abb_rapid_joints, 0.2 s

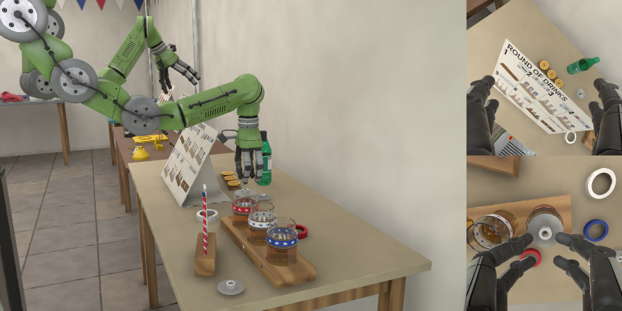R joints -4 34 11 59 132 132 49, 628 -158 182, 1 1 -100, 5 100 1, 28, tips 18 -21 146, 18 22 146, -18 20 146, -18 -20 146. L joints 24 -7 73 75 132 139 -120, 551 382 415, 51 13 -85, 63 -73 26, 126, tips 18 74 147, 18 -74 147, -18 -74 147, -18 74 147. Torso joints 834. Base. Camera 217 -1219 543, 31 92 -25, 94 -33 -1
T_ROB_R: MoveAbsJ [-4.0,34.3,11.5,59.3,132.1,131.9,48.9], vmax, fine, tool0;
T_ROB_R: g_MoveTo 27.8;
T_ROB_R: Set_thumb [18.4,-21.4,146.1];
T_ROB_R: Set_index [18.4,22.4,146.1];
T_ROB_R: Set_middle [-18.4,20.2,146.0];
T_ROB_R: Set_ring [-18.4,-20.1,145.8];
T_ROB_L: MoveAbsJ [24.0,-6.9,72.6,74.6,132.0,139.2,-119.8], vmax, fine, tool0;
T_ROB_L: g_MoveTo 126.1;
T_ROB_L: Set_thumb [18.4,74.0,146.6];
T_ROB_L: Set_index [18.4,-74.0,146.6];
T_ROB_L: Set_middle [-18.4,-74.1,146.5];
T_ROB_L: Set_ring [-18.4,74.0,146.6];
Set_torso [834.5];
Set_base [0.0,0.0,0.0];

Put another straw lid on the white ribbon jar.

T_ROB_R: MoveAbsJ [-7.5,31.9,14.8,59.4,130.5,133.6,30.7], vmax, fine, tool0;
T_ROB_R: g_MoveTo 28.1;
T_ROB_R: Set_thumb [18.5,-22.4,146.8];
T_ROB_R: Set_index [18.4,21.7,147.0];
T_ROB_R: Set_middle [-18.4,21.9,146.7];
T_ROB_R: Set_ring [-18.4,-21.9,146.5];
Set_base [0.2,0.2,0.0];
